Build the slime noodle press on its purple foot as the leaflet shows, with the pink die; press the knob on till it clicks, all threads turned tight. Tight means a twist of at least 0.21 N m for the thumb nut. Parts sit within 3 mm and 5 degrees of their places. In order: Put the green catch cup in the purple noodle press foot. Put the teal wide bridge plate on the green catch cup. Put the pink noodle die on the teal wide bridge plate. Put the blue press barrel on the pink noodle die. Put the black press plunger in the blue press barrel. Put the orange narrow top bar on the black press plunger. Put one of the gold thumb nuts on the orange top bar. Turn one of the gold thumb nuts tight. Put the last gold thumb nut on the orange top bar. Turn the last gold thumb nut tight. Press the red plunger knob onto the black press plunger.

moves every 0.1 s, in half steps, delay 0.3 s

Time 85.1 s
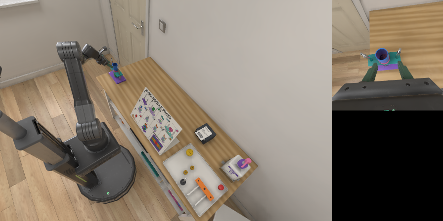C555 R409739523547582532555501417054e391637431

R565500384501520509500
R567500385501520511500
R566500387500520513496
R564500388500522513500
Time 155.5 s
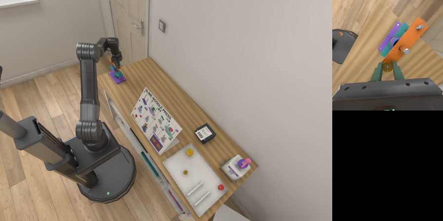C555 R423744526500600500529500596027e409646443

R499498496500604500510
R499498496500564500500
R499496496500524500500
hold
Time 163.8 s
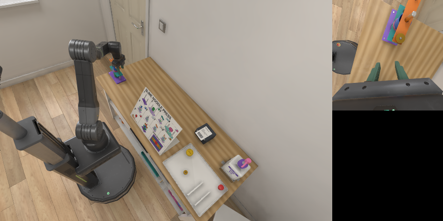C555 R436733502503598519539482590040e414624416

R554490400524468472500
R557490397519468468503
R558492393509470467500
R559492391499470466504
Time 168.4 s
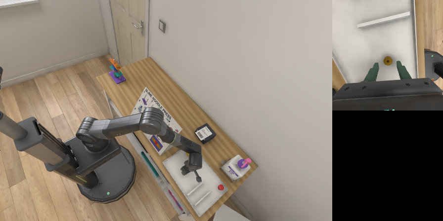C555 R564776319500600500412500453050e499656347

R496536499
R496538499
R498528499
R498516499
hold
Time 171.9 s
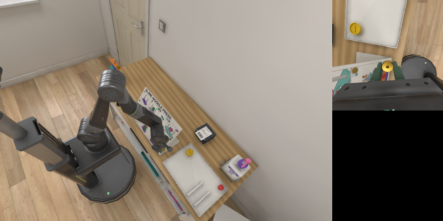C555 R519752350523597497439512421029e458620364

R420470596500466494500
R421472600503466499500
R422476603504466501500
R423478605506464502500
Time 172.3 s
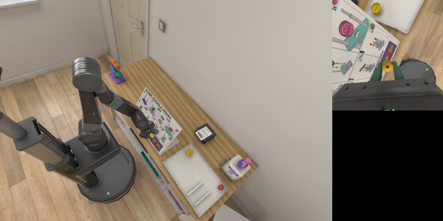C555 R499744373534594504466516407029e430611369

R425480608506464500500
R430482612509466497500
R431484614511466497500
R432484617511464497500
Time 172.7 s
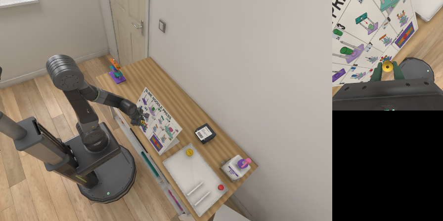C555 R484740392533593513489518402029e417609366

R434488617511464499500
R436490620508466501500
R437492621508466501500
R439494621506466500500
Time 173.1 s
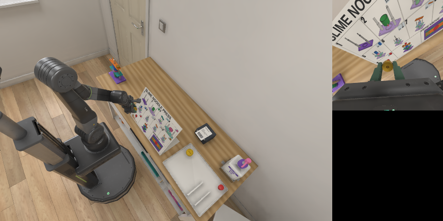C555 R467736420530591530518525405029e412609363

R439494621506466500500
R441492622507466498500
R442492620508468496500
R442492620508468496500
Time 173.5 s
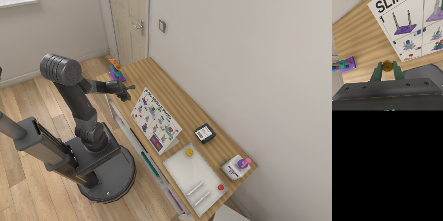C555 R456734442523589539539528412029e413610370

R441492622508468494500
R442492620506468494500
R441494617502468492500
R441494617498470493500
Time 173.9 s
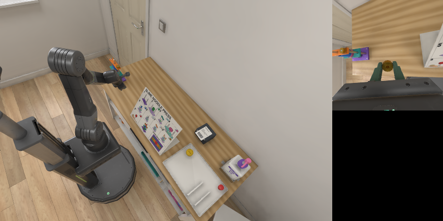C555 R443733468515587548560531426029e414611383

R442494614489470494500
R443496610478470495500
R440496607468468496500
R441496605463468496500
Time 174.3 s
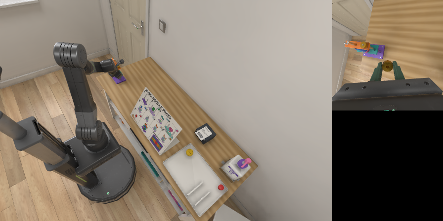C555 R428732497507587549579525444029e410617402

R442496601461468496500
R445494598461468496500
R448492595467470498500
R452492589473472500500
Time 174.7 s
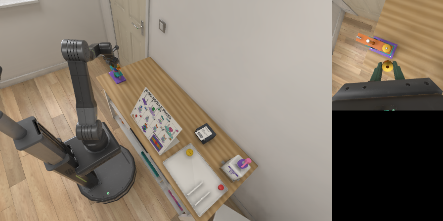C555 R417731517502596528590511458029e407625418

R460500584479476499500
R471512581488478498500
R489524566496484499500
R505532542500492500500
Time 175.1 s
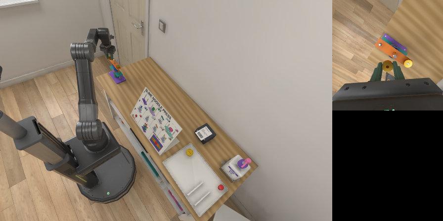C555 R405731540500600502598501480029e400653448

R512524521
hold
R501498498
hold
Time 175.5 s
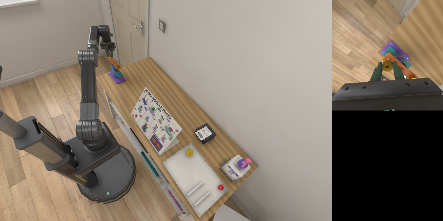C555 R404737551500600499599500487029e399669457

hold
hold
R499498496500498500500
R502498494
hold
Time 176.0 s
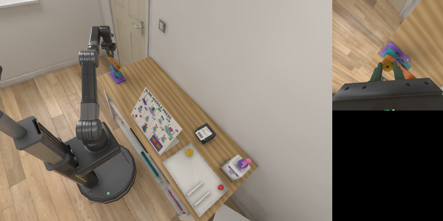C555 R405737551500600500599500487029e399671458

hold
hold
hold
R499502496
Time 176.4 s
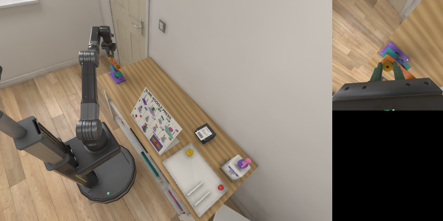C555 R405737551500600500599500488029e399670458

R499506496
R499506496
R499506496
R501506498
R501506498
R501508498
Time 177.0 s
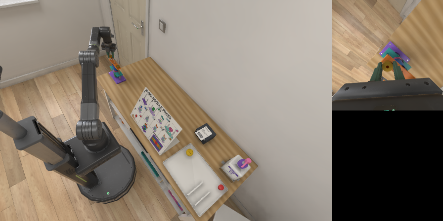C555 R405739551500600500599500488029e399670458

R501512498
R499510497
R499506497
R501502498
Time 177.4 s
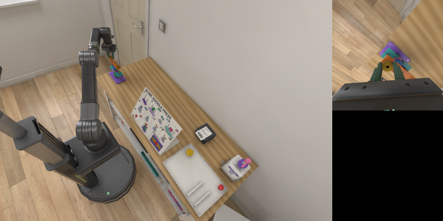C555 R405741550500600500599500488029e399671459

hold
hold
R501500498500546500500
R499500497500594500500
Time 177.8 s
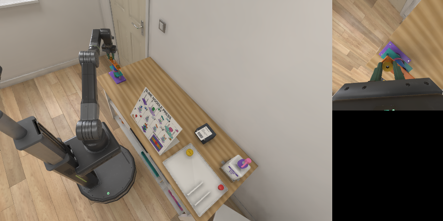C555 R405742550500600500599500488029e399671459

R499500497500610500500
R501500496500610500500
R501500496500610500500
R501500496500610500500
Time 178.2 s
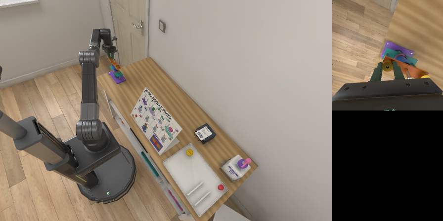C555 R405742550500600500584500446029e399671459

R501500496500610500500
R501500496500610500500
R502500494500610500500
R502500494500610500500
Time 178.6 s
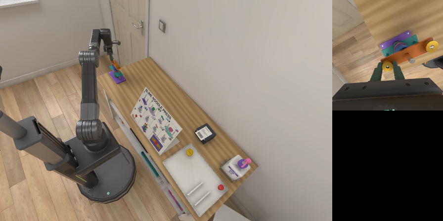C555 R405742550500600500517500401029e399671458

R502500494500610500500
R500500494500610500500
R500500494500610500500
R500500494499610502500
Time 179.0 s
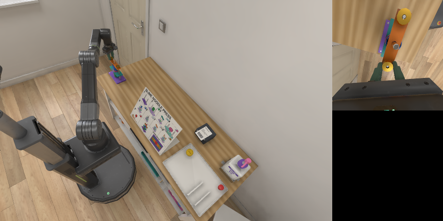C555 R405742551500600500431500428029e399670458

R500500494497610501500
R501500492497610501500
R498500493499610502500
R498500493499610502500
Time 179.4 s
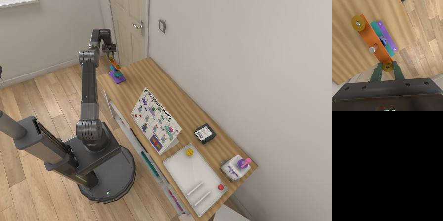C555 R405743551500600501400500492029e399670458

R498500493499610502500
R498500493499610502500
R498500493499610502500
R497500495499610502500
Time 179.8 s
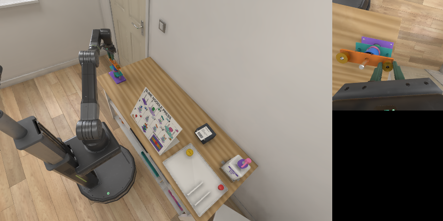C555 R405743551500600500435500576029e399670458

R497500495499610502500
R497500495500610500500
R497500495500610500500
R497500495499610502500
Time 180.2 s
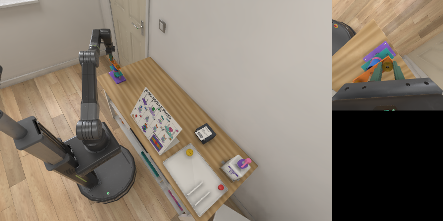C555 R405743551500600500512500599029e399670458

R497500497499610502500
R497500497500602500510
R497500497500564500509
hold
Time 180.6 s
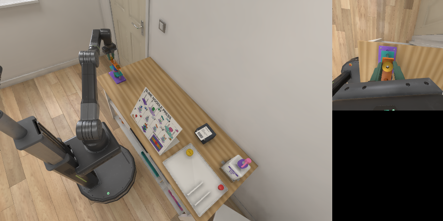C555 R405743550500600500575500566029e399670458

hold
R499500497500500500500
hold
hold
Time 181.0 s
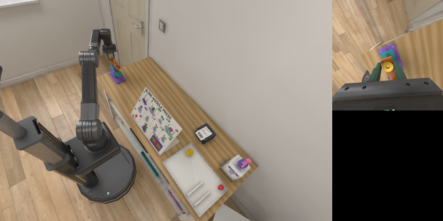C555 R405743550501600500595500532038e399671458

hold
R499498496500452500500
R499498496500406500500
R501496496500390500500
R501496496500388500500
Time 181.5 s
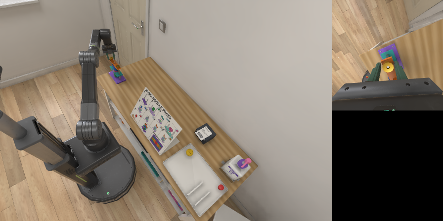C555 R405743550501600500593500536038e399671458

R501498498500388500500
R499498497500388500500
R499498497500388500500
R499498496500390500500
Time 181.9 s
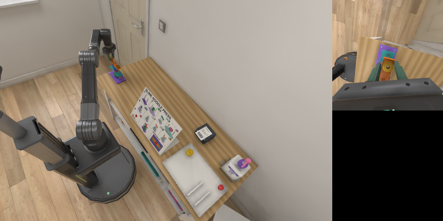C555 R405743550501600500546500589038e399670458

R499498496500390500500
R499498497500388500500
R501498498500388500500
R501498498500388500500
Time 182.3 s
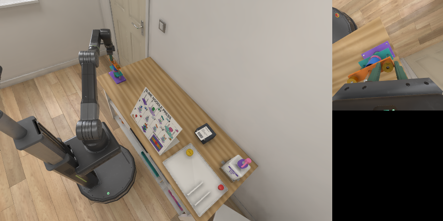C555 R405743550501600500464500593038e399670458

R499498496500388500500
R499498496500388500500
R499496497500390500500
R501498498500390500500
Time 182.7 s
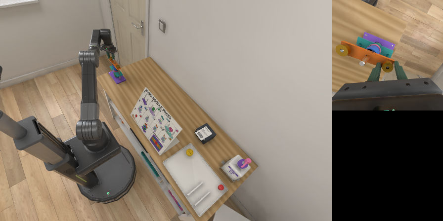C555 R405743550500600500403500524038e399671458

R501498496500388500500
R499498496500388500500
R499496497502388501500
R499498497502388501500
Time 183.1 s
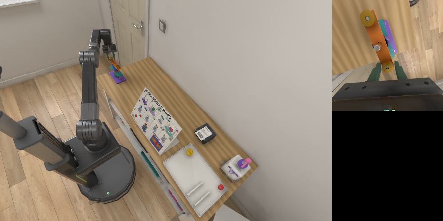C555 R405743550500600500417500444038e399671459

R501498496501388498500
R501498498501390498500
R499498497500390500500
R499498497500388500500
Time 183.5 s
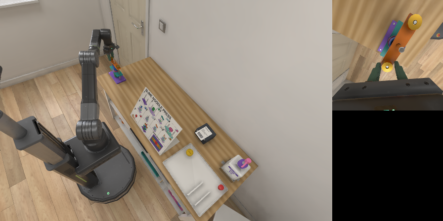C555 R405743550500600500487500401038e399671458

R499498496502388501500
R499498496502396501483
R501496498500436500500
R501498498500478500500
